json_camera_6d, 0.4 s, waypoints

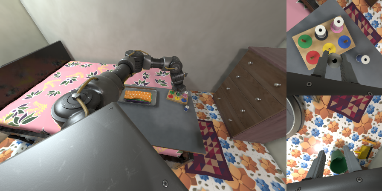R 516 394 313, 11 64 76, 88 -42 23, 40. L 289 -23 766, 38 48 79, 46 64 -61, 26. Base. Head 50 47. Camera 1396, 0 -68 -73
{"right": {"position": [0.516, 0.394, 0.313], "rotation": [-0.467, -0.645, 0.604, 0.877, -0.423, 0.227], "gripper": 0.040}, "left": {"position": [0.289, -0.023, 0.766], "rotation": [0.801, -0.599, -0.019, 0.465, 0.641, -0.611], "gripper": 0.026}, "base": [0.000, 0.000, 0.000], "head": [0.880, 0.818]}

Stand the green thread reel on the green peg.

{"right": {"position": [0.515, 0.395, 0.313], "rotation": [-0.475, -0.642, 0.602, 0.872, -0.435, 0.223], "gripper": 0.040}, "left": {"position": [0.275, -0.078, 0.829], "rotation": [0.785, -0.620, -0.006, 0.496, 0.634, -0.593], "gripper": 0.023}, "base": [0.000, 0.000, -0.001], "head": [0.879, 0.818]}
